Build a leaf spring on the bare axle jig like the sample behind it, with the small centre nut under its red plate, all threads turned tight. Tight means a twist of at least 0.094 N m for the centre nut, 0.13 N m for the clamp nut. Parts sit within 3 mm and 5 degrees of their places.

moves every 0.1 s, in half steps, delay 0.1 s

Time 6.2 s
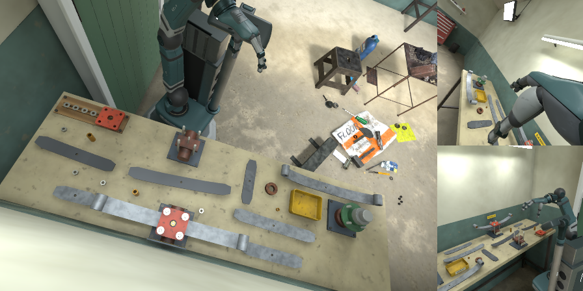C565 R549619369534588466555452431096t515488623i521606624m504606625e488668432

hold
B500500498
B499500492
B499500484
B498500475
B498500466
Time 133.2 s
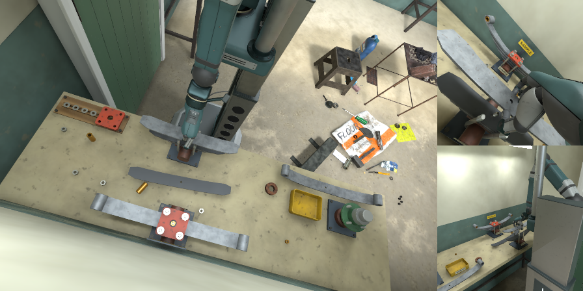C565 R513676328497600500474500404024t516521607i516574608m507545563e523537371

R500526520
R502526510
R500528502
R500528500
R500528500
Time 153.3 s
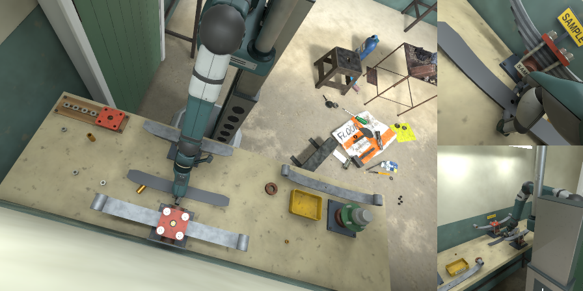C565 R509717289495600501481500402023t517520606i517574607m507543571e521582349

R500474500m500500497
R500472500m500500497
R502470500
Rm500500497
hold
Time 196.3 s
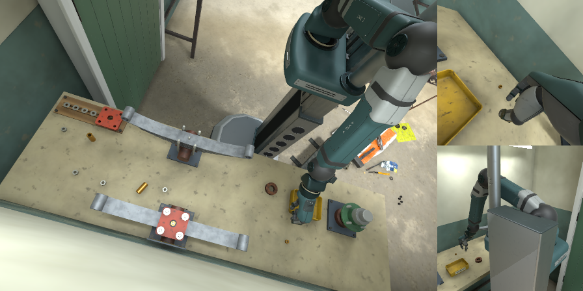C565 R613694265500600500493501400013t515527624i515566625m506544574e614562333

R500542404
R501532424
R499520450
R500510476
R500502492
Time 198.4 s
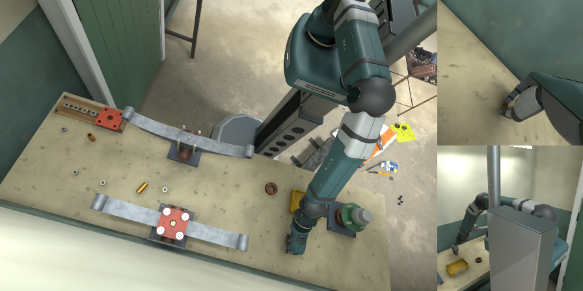C565 R616712242505600500488500401003t515532625i516557626m506544574e616591326

R500494502m500500497
R498482502t501506499m500500497
R494462510m500500497
R488446524500502500500
R473438552500506500500i501495499m500500497
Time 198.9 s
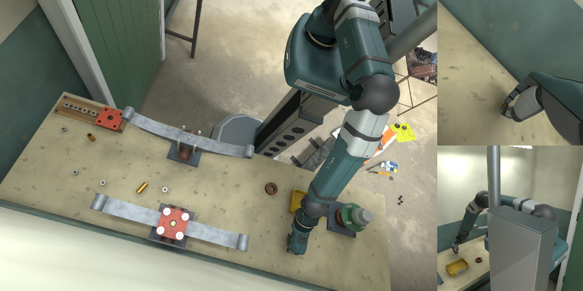C565 R615709243505600500488500401003t515533624i516557625m506544569e615587327

R459438579500508500500
R454438593500510500500
R452438595502512500500
R452440597502512500500
R450438597502512500500
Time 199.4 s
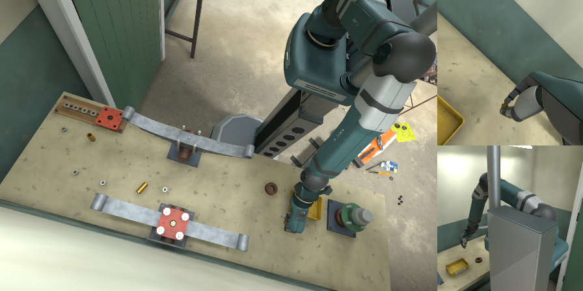C565 R606693261505600498481499402003t515533624i516557626m507544566e610563333

R450440597502512500500
R450438597502514500500
R448440597502516500500
R448438597502516500500
R448438597502516500500
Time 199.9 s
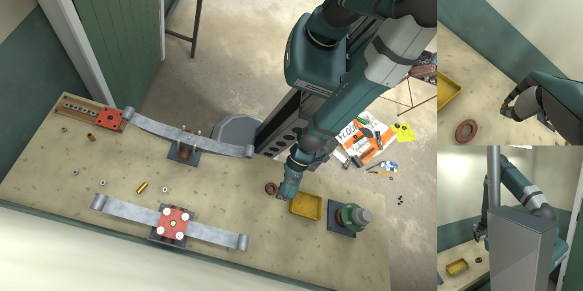C565 R594677286505600498469499405003t515533624i516557626m507544566e604542346

R448440597502518500500
R450442593502518500500
R454446585502518500500
R463460565500514500500
R475474542500510500500
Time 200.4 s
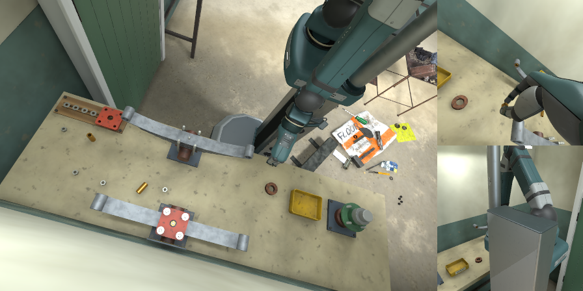C565 R582662310505600497455500411003t515533624i516557626m507544566e600526365

R486488520
R492496506502502500500
hold
hold
hold
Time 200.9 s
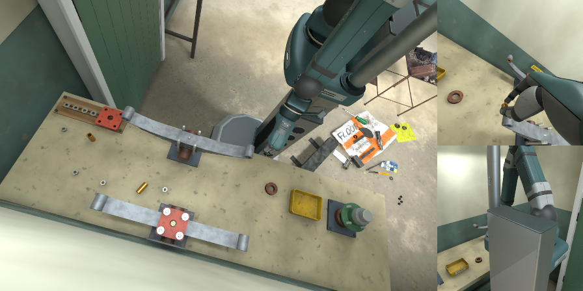C565 R579658315505600497450500413003t515533624i516557626m507544566e600523370

hold
B503500500
B511500500
B524500500
Rt502506498 B537500500
B548500501
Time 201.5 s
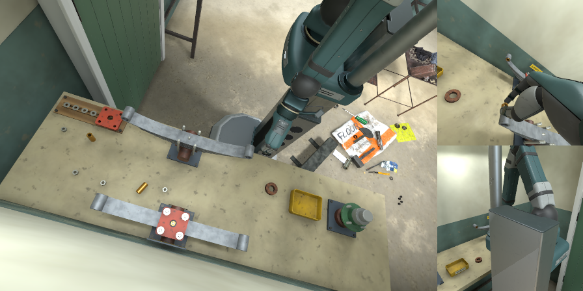C565 R575658316504600498450500413003t515533624i516557626m507544566e595523371

B556500501
B563500501
B567500501
B568500502
B566500502
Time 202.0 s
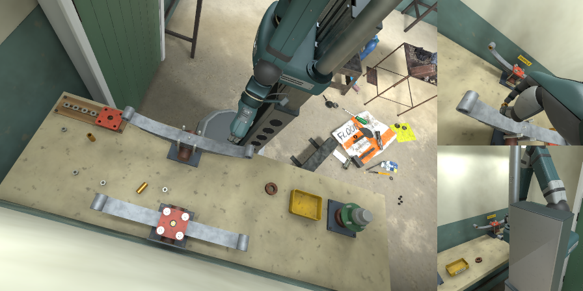C565 R546658323505600498451500413003t516533624i516557626m507544566e567523378

B562500501
B555500501
B546500501
B535500501
B522500500
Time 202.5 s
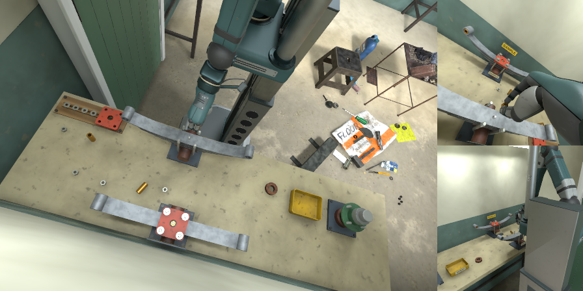C565 R517658330505600497451500413003t516533624i516557626m507544566e538523385

hold
hold
hold
R502514500 B501500500
R498532502
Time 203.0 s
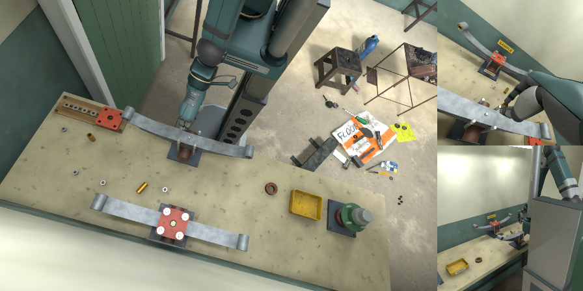C565 R512658332505600498451500413003t516533624i516557626m507544566e533523386

R500558500
R504574500500498500500
R506566500
R502546500
R500522502
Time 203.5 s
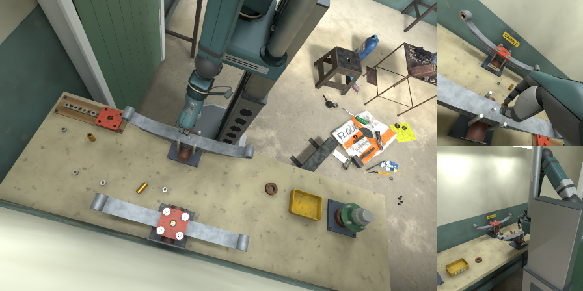C565 R512672332505600498452500412003t516533624i516557626m507544566e527533375

hold
hold
R500500500
hold
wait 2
R504508498498496502500
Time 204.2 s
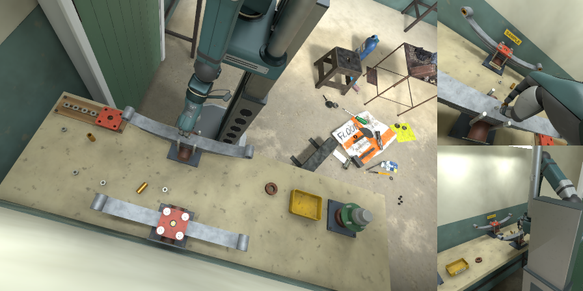C565 R512675332505600498452500412003t516533624i516557626m507544566e526536372

R508516496498494504500
R508518494498494504500
R506516496498496504500
R504516498498498502500
R502514500
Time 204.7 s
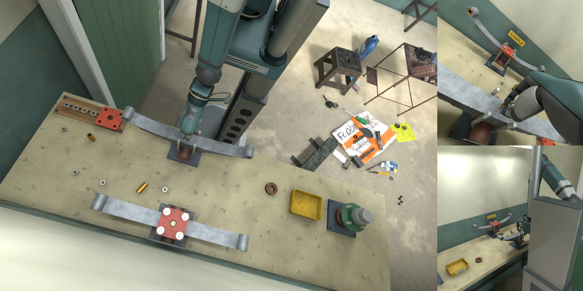C565 R514679331502600496456498410003t516533624i516557626m507544566e526539369

R500512500
R500510500
R500506500
hold
hold
Rt500503499i500497499
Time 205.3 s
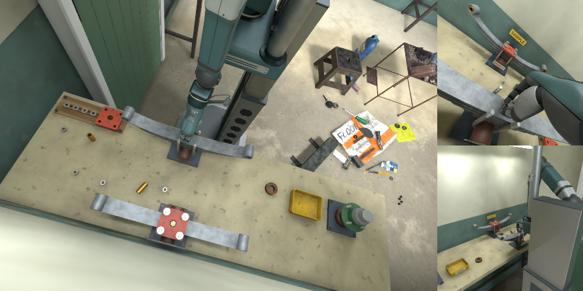C565 R514681331502600496456497410003t516533624i516558626m507544566e525542367

Rt500499500i500499500
Rt500498500i500502500
Rt500497500i500504500
hold
Rt500499500i499504500m500500501
Rt500501500m500500502
Rm500501504
Ri500500499
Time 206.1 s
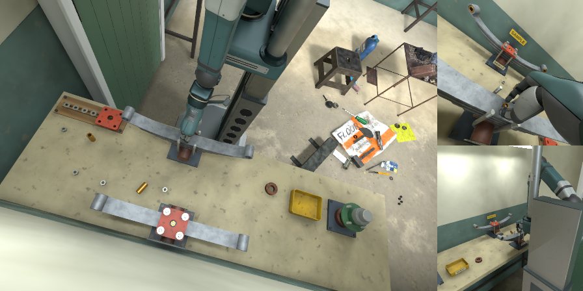C565 R514681331502600496456497410008t516530624i516562626m507544567e525542367

Rt499501500m500500502
R500502500502498500500t499500500m500500502
R500504500504496502500m500500502
R500504500504494502500
R502502500504494504500m500500502
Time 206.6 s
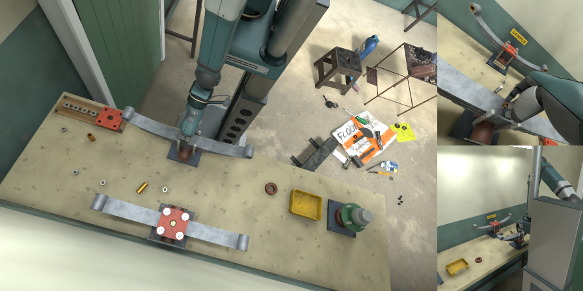C565 R514682331502600497457498410007t515531624i516562625m507545571e525542367

R496502502504496502500
R484502506502502502500
R478500502500504500500m499499501
R482500490
R502498480500498500500m500499501
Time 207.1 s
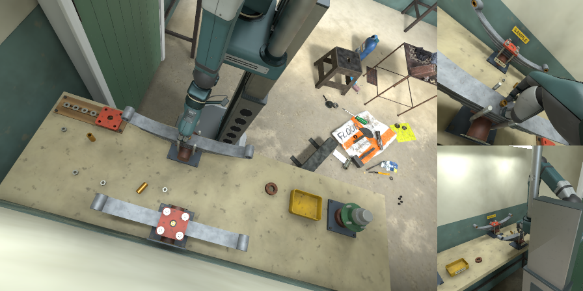C565 R511682331500600500458500409007t515531624i516563625m506544573e524542367

R528500478500490500500
R540500491500490500500t502502500
R536500515500494500500t507506500
R511498532500502500500
R477500534500510500500
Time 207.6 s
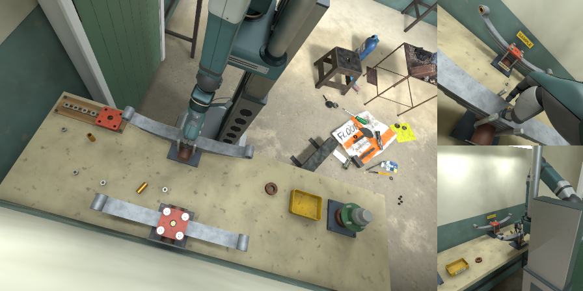C565 R516682329500600500463500407008t514530625i516563625m506544574e527542366

R462500515500510500500t499500500
R466502485t499499500
R489500466500498500500i500495500
R523500468500492500500i500499500
R538498489500490500500
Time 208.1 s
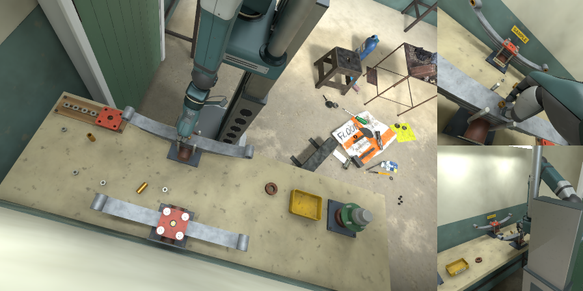C565 R511682330500600500458500409008t514530625i516563625m506543574e524542367

R534498515t506506499
R511500532500502500500t504506499
R479500534500510500500t501502499
R462500513500510500500
R466502485t499499500
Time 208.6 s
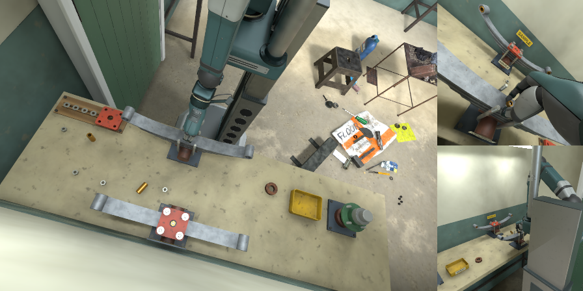C565 R515682333500600500460500408008t516532624i516566626m506543574e525542367

R489500468500498500500i500495499
R521498468500492500500i500498500
R538498487500490500500
R534500515t505506500i500501500
R509500534498502500500t504506499
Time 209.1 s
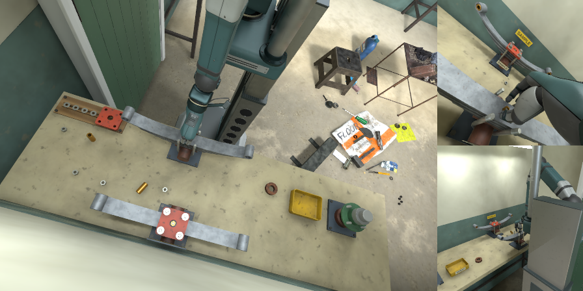C565 R515682328500600500462500408011t513527625i516562625m506543574e526542366

R477500534500510500500t501502500
R462500513500510500500
R466502485t499499500i499495499
R489500466500498500500i500495499
R521498468500492500500i500499500
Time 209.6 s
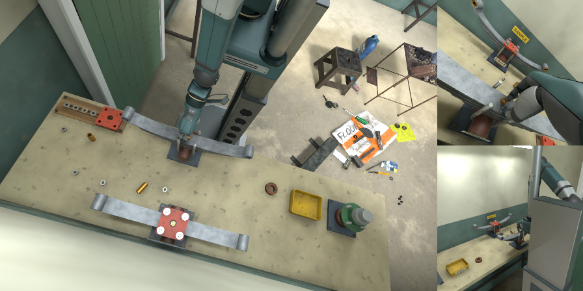C565 R511682332500600500458500409007t516532624i515563625m506543574e524542367

R534498477500490500500
R522498486t506506499
Rt505508499
Rt502506499
Rt500501500
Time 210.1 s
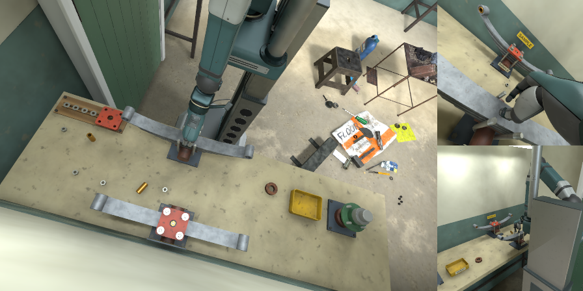C565 R515682327500600500463500407007t516531624i515562625m506543574e527542366

R506500512t499500500
R515500530t498499500
R503500538500502500500
R477500534500508500500
R462500513500510500500
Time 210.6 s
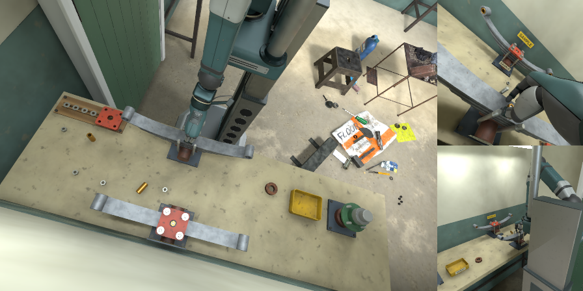C565 R517682331500600500462500407006t515532624i515562625m506543574e527542366

R466502485i500496499
R487500468500500500500i500495499
R521500468500492500500i500499500
R538500487500490500500
R534498515t506505500
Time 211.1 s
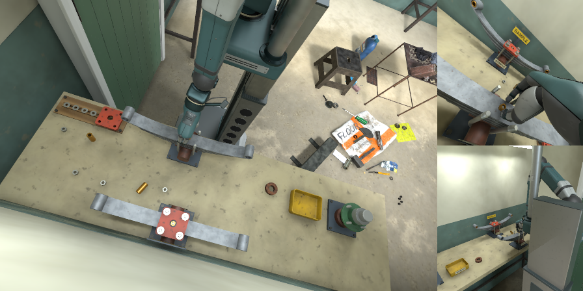C565 R513682329500600500460500408011t510527625i515562625m506543574e525542366

R511498532500500500500t505506499
R479500534500508500500t502502500
R462500513500510500500t499500500
R466502485
R489500468500500500500t499500500i500495499
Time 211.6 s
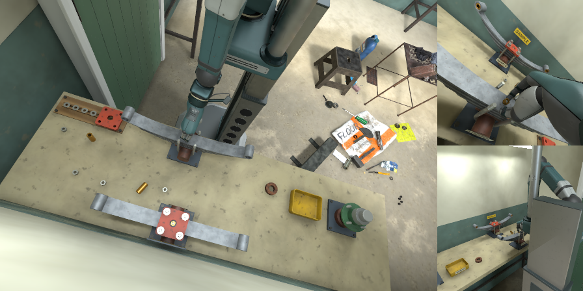C565 R513682333500600500459500409008t516532624i515566626m506543574e524542367

R521500468500492500500i500499500
R538500487500490500500
R534500515t506505500
R509500532500502500500t505506499
R477498534500508500500t501502500
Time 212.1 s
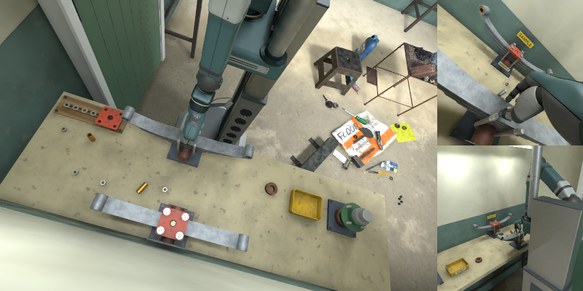C565 R516682329500600500463500407008t514530625i516562626m506543574e527542366

R462498513500510500500
R468502485t499499500i500496499
R489500468500498500500i500496499
R521500468500492500500
R538498487500490500500
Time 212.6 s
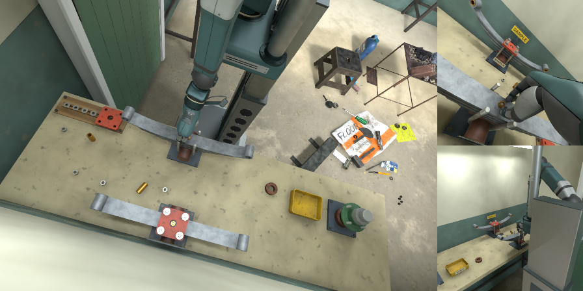C565 R511682330500600500459500409009t514530625i516562626m506543574e524542367

R534498515t505506499i500501500
R511500534498502500500t503507499
R477500534500510500500t501502500
R462500513500510500500
R466502485t499499500i499495499
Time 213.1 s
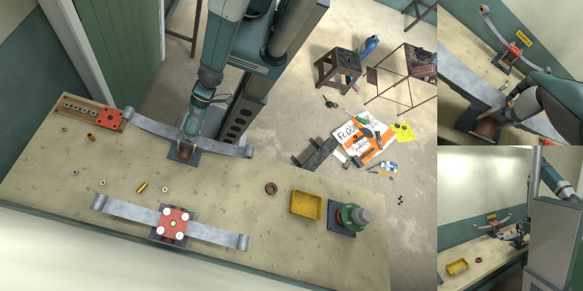C565 R515682333500600500460500408008t516532624i516567626m506543574e525542367

R489500466500498500500i500495499
R521500468500492500500i500498500
R538498487500490500500
R534498515t506506499i500501500
R511500532500500500500t505507499
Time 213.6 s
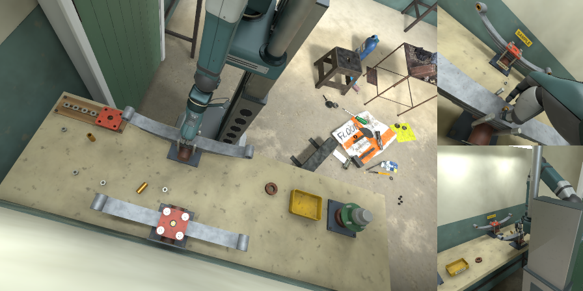C565 R515682328500600500462500408011t512526625i515562626m506543574e526542366

R479500534500510500500t501502500
R462500513500512500500
R466502485t499499500i500496499
R478500472i500495499
Ri500498500
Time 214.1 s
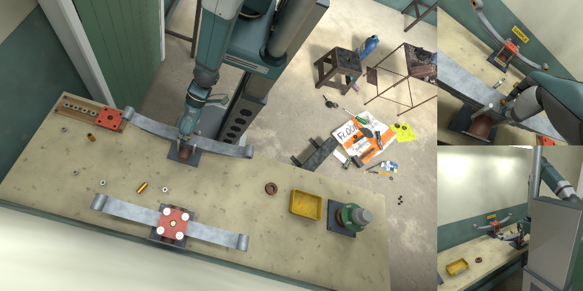C565 R511682332500600500458500409007t516532624i515564626m506543574e524542367

hold
R498498498i500501500
hold
R512500494500496500500t502503500
R532500485500490500500
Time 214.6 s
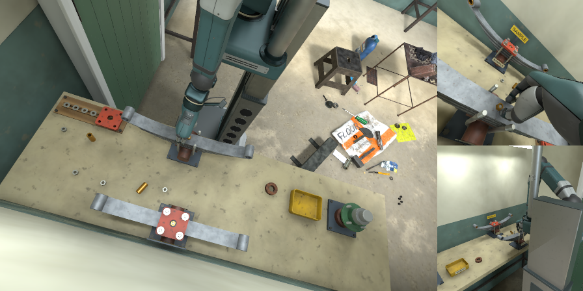C565 R510682329500600500458500409008t514530624i516562625m506543574e523542367

R542500493500490500500
R536500517t508506499
R511500532500502500500t506508498
R477500534500510500500t501502499
R462500513500510500500t499499500
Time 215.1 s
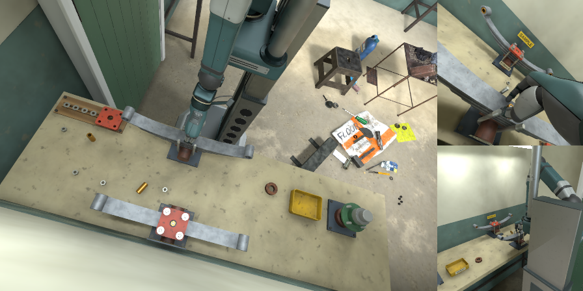C565 R517682331500600500462500407006t517533624i516562625m506544574e527542366

R466502485t498498501
R489500468500498500500i500496499
R523500468500492500500
R540498489500490500500i500499500
R534498515
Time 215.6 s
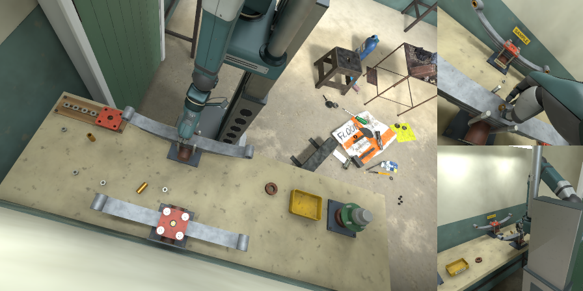C565 R513682329500600500460500408011t510526625i515562625m506543574e525542366

R509500532500502500500t504506498
R477500534500510500500t501502499
R462500513500510500500
R468502485500506500500
R489500468500498500500i500496499
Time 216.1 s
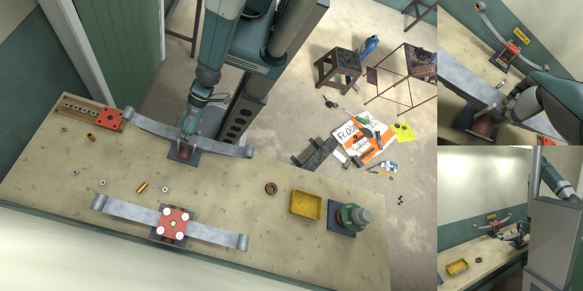C565 R513682333500600500458500409007t516532624i515565626m506543574e524542367

R521500468500492500500i500499500
R538498487500490500500t501501500
R534498515t505505500
R511500532500500500500t504506500
R479500534500508500500t501502500
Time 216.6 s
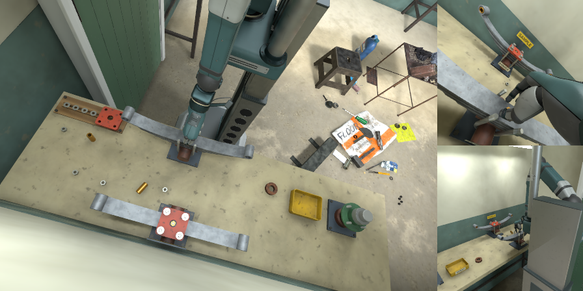C565 R516682329500600500463500407008t514530624i516562626m506543574e527542366

R462500513500510500500
R466502485
R487500468500500500500t499499500i500495499
R521500468500492500500i500499500
R538498487500490500500
